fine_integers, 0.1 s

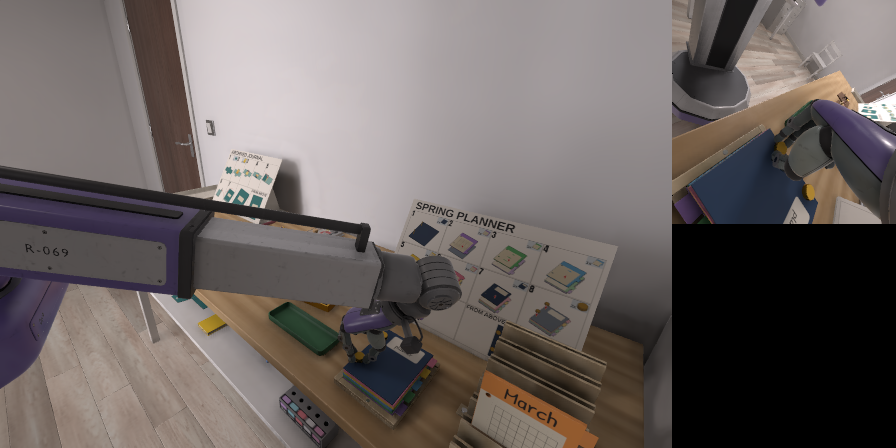R 610 -190 54, 6 8 -99, -62 78 2, 12, tips 15 34 121, 24 60 122, 6 62 123, -8 28 68, -16 30 59. Base. Camera 345 -559 517, 46 80 -38, 87 -49 1
61032,-18982,5394,-10055,28842,827,1192,1520,3399,12140,2388,5991,12215,594,6192,12294,-803,2843,6772,-1633,3031,5853,0,0,0

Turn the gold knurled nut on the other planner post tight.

60934,-18846,5312,-3864,30174,542,0,1694,5050,11475,2281,5495,12057,593,5134,11897,-812,2885,6500,-1640,3077,5750,1,-3,1
